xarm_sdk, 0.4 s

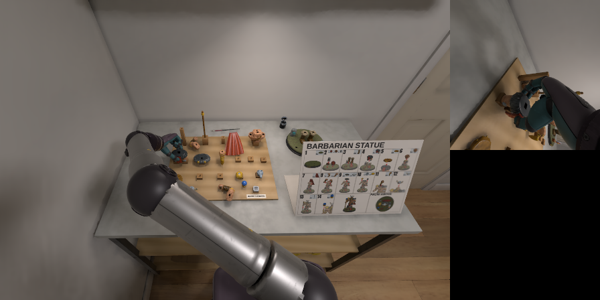R 616 346 75, -1 -50 -87, 100 -1 -1, 49, tips 15 13 124, 24 78 125, 6 77 125, -10 40 66, -22 39 60. Base. Camera 21 154 759, 66 -2 -75, -3 -100 0
arm.set_servo_cartesian([616.1, 346.3, 75.2, -179.6, 30.0, 89.5])
arm.set_gripper_position(438)
arm.move_thumb(15.0, 13.0, 124.2)
arm.move_index(23.6, 78.4, 125.5)
arm.move_middle(6.5, 76.5, 125.2)
arm.move_ring(-10.0, 40.5, 66.0)
arm.move_little(-21.6, 39.4, 59.6)
base.move(0.0, 0.0, 0.0)

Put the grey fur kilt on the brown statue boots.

arm.set_servo_cartesian([615.8, 346.3, 75.0, -179.6, 30.0, 89.5])
arm.set_gripper_position(270)
arm.move_thumb(17.0, 38.3, 119.7)
arm.move_index(22.7, 65.0, 123.3)
arm.move_middle(5.8, 65.6, 122.0)
arm.move_ring(-10.0, 40.4, 61.4)
arm.move_little(-20.6, 39.4, 56.6)
base.move(0.0, -0.1, 0.0)
